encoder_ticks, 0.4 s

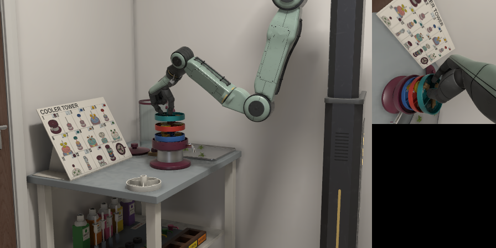R joints -1 9 118 -24 -90 -7, 587 -82 235, -5 -39 -92, 99 -14 0, 11, tips 19 35 148, 21 77 150, 8 53 89, -13 48 79. Torso joints 760. Camera -238 1842 548, 35 -92 -17, -93 -36 -1
2037,2149,3392,1778,1019,1971,11,19,35,148,21,77,150,8,53,89,-13,48,79,760

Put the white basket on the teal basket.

2075,2248,3360,1826,953,1985,11,20,35,148,21,77,150,8,53,89,-13,48,79,760
